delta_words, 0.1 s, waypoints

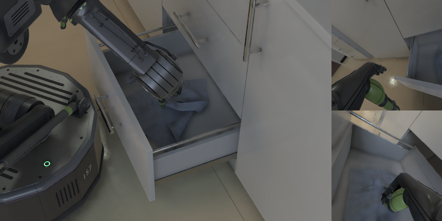R -28 1263 1209, -6 100 1, 17 0 98, 0, tips 15 34 124, 18 47 124, 7 44 64, -10 41 57, -21 40 52. L -298 1026 1359, 0 100 0, -41 0 -91, 96, tips 15 12 123, 21 -106 124, 4 -106 125, -13 -107 122, -28 -104 102. Camera 1420, -1 73 68, 100 2 0

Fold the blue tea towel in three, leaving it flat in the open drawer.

R right 1 up 3 tipaway 0t501517494i502483492m500499501r500501499l500502500
